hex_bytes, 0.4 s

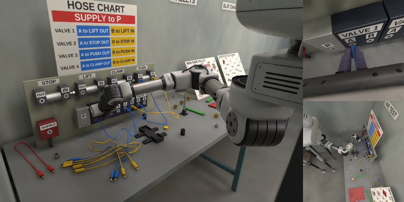R -247 407 815, -48 71 52, 74 0 67, 12. Base. Camera 504, 1 36 93, 100 -2 0

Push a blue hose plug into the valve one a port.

84E7FF86580583A809FF07FB800800
